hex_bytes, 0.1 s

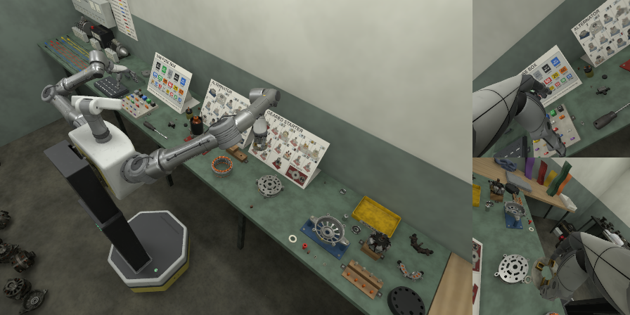R 138 958 929, 0 100 0, 5 0 -100, 39, tips 12 13 134, 16 88 136, 7 48 67, -11 47 60. L -655 950 1409, 0 100 0, -67 0 -75, 104, tips 9 10 133, 25 -112 135, 6 -113 135, -11 -113 131. Base. Camera 1254, 1 76 66, 100 -2 0

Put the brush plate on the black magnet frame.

805803803800800800C4A8008008008008008008008008008008008008057FE7FE8008008000008008008008008008008008008008008008007E399C803
